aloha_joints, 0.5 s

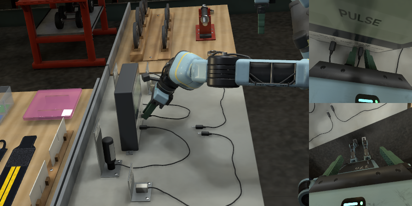R joints 150 29 -79 120 -48 97 -83, 287 -83 1193, 0 0 -100, 0 -100 0, 110. L joints 120 9 -116 71 65 -58 83, 691 66 910, 59 8 -80, 12 -99 0, 24. Torso joints 427. Base. Camera 280 1643 1831, 20 -86 -48, -98 -19 -8
[2.102, 0.163, -2.022, 1.246, 1.132, -1.020, 1.451, 0.22, 2.624, 0.503, -1.375, 2.095, -0.841, 1.690, -1.447, 1.00, 0.427, 0.000, 0.000, 0.000]

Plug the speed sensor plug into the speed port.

[2.136, 0.192, -2.012, 1.336, 1.126, -1.061, 1.491, 0.28, 2.625, 0.502, -1.375, 2.095, -0.840, 1.689, -1.446, 1.00, 0.427, 0.000, 0.000, 0.000]
